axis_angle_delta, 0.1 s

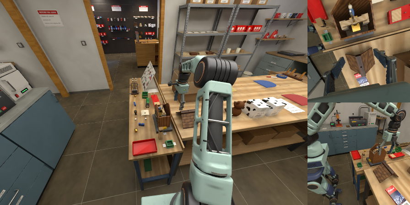R 620 -122 224, 0 1 -100, 100 8 0, 106. Base. Camera 6 127 739, 78 -8 -62, -10 -100 0

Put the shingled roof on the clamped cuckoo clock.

position: -0.3 -4.7 -1.4; rotation: -0.88 -0.44 -0.16 0.2
base: 0.0 0.0 0.0
